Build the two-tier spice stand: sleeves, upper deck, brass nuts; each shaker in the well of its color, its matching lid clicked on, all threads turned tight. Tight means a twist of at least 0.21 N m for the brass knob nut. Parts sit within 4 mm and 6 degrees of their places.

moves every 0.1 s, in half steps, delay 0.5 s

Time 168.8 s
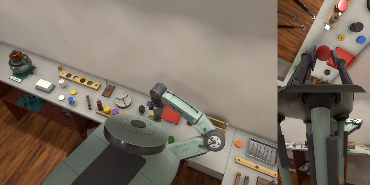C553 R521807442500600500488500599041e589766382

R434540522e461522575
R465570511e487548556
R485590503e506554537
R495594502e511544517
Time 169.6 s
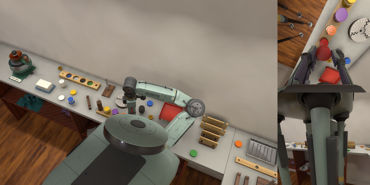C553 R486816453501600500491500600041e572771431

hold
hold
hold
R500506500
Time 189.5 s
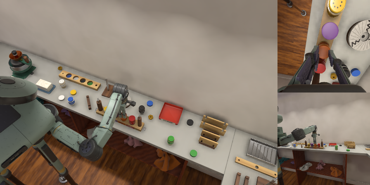C553 R472828459500600500519500598029e438785377

R425492580e523472559
R422494581502500501500e523474564
R421496579502500501533e520474566
R419500575e518474570
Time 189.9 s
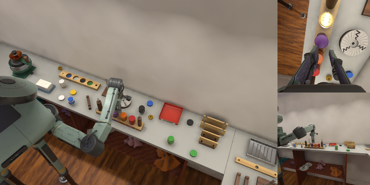C553 R463824468500600500519500598030e440781381

R417502570e525496578
R413504568e529510583
R412508562e520502583
R406512555e517506585
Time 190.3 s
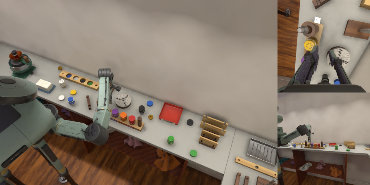C553 R447822485500600500519500598030e444775394

R402516551e517514590
R401520543e508506585
R398522535e504510588
R398526528e502520591
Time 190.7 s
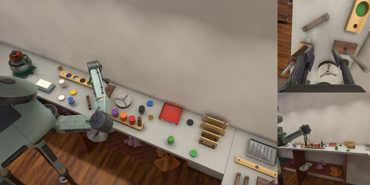C553 R429823500500600500519500598058e449773411

R396530527
R397536526
R405540523e484524596
R428544517e489536578
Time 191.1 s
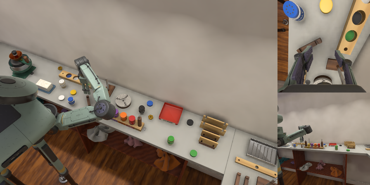C553 R408826510500600500519500598063e452773430

R454544510
R478528504
hold
hold
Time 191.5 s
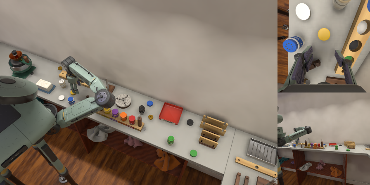C553 R384834516501600500519500598063e450777455

hold
R500510500
R500522500
R500524500
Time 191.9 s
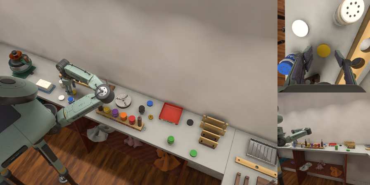C553 R377841517500600500519500598063e448780462

R500520500500500500482
R500514500
R500508500
hold
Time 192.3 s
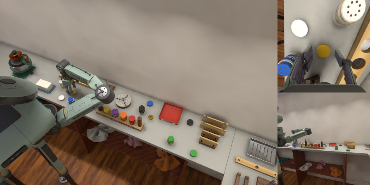C553 R377842517500600500519500598063e449781462

hold
R500500500500500500492
hold
hold
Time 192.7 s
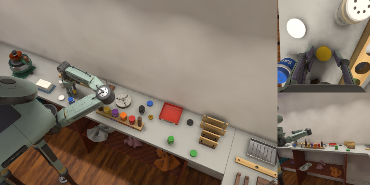C553 R377846517500600500519500598052e449783462

hold
R500500500500500500494
hold
hold
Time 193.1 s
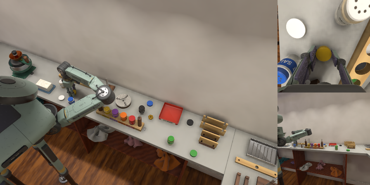C553 R377846517500600500519500598042e449783462

R513474497
R528450494
R553442485e514482442
R577446477e520492422
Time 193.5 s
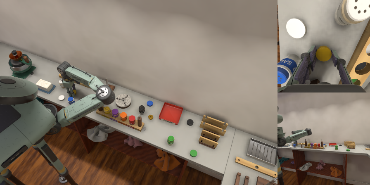C553 R377846517500600500519500598041e449783462

R592454473e522502410
R600466473e519510411
R602474472e515514413
R604478468e511518418
